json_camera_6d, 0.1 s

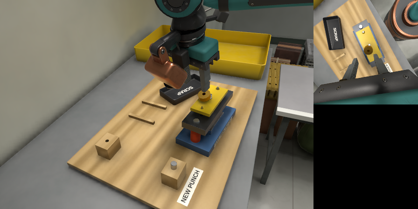R 95 -55 553, 23 67 71, 68 41 -61, 46. Camera 480, -6 -80 -60
{"arm": {"position": [0.095, -0.055, 0.553], "rotation": [0.694, -0.624, 0.359, 0.682, 0.409, -0.607], "gripper": 0.046}}

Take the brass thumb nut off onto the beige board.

{"arm": {"position": [0.111, -0.057, 0.557], "rotation": [0.796, -0.573, 0.195, 0.522, 0.486, -0.701], "gripper": 0.046}}
